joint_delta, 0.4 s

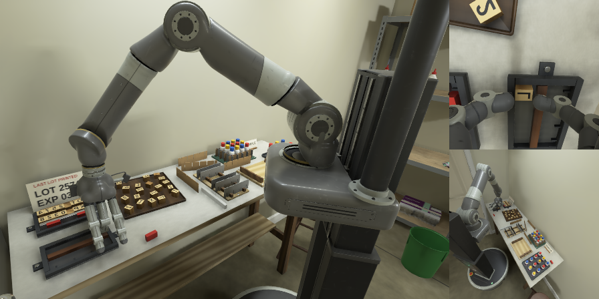R joints -7 53 4 91 -7 42 -145, 649 132 33, 0 9 -100, -78 63 6, 25, tips 0 -26 158, 30 124 158, 0 22 160, -30 123 159. Torso joints 860. Base. Camera 186 667 571, 15 -91 -39, -98 -18 6

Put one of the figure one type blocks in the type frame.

R495463472545536485592501t500499500i500501499m500500500r500502498 B500500500
